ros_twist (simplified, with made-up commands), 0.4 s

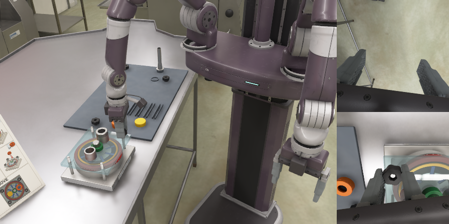R 392 -291 911, 0 0 -100, 85 52 0, 32. L 377 311 993, 0 0 -100, 0 100 0, 94. Base. Camera 1026 430 1630, -64 -52 -56, -61 79 -3

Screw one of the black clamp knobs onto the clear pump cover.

right_twist: {linear: {x: -0.002, y: -0.001, z: 0.000}, angular: {x: 0.00, y: 0.00, z: -1.97}}
right_gripper: {position: 0.000}
left_twist: {linear: {x: 0.000, y: 0.001, z: 0.000}, angular: {x: 0.00, y: 0.00, z: 0.00}}
left_gripper: {position: 0.094}
cmd_vel: {linear: {x: 0.000, y: 0.000}, angular: {z: 0.000}}
